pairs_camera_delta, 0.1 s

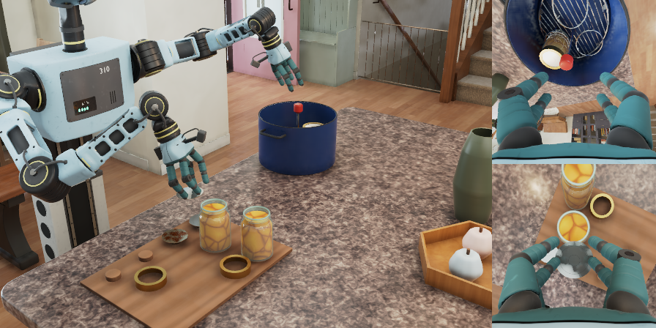R -126 53 1382, 41 87 28, -28 42 -87, 40, tips 18 -28 131, 19 28 131, -19 31 131, -19 -30 131. L 145 -267 1832, 44 79 42, -26 -33 91, 73, tips 19 45 131, 19 -44 131, -19 -44 131, -19 45 131. Base. Camera 808, -2 -91 -42

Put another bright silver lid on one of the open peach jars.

R: position x=+0 y=+0 z=+0 grip=+1 thumb thumb_x=+0 thumb_y=+0 thumb_z=+0 index index_x=+0 index_y=+0 index_z=+0 middle middle_x=+0 middle_y=-18 middle_z=-4 ring ring_x=+0 ring_y=+18 ring_z=-5 | L: position x=+1 y=+0 z=+0 grip=-1 thumb thumb_x=+0 thumb_y=+0 thumb_z=+0 ring ring_x=+0 ring_y=+0 ring_z=+0 | base forward=+0 left=+0 turn_left=+0.0
